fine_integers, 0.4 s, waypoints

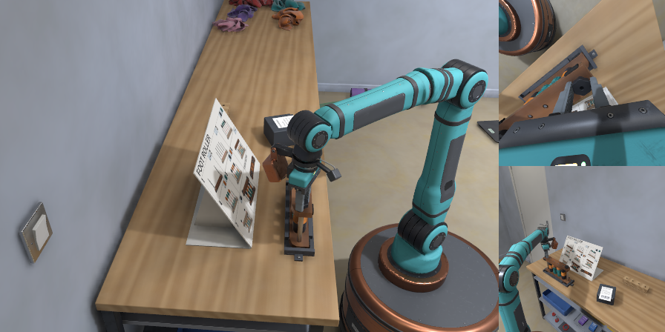R 407 462 1018, 0 0 -100, 10 100 0, 31. Base. Camera 178 1403 1824, 31 -75 -58, -93 -38 0
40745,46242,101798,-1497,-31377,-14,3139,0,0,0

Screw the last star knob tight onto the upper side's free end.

40737,46273,101756,-16461,-26746,1,140,4,-15,0
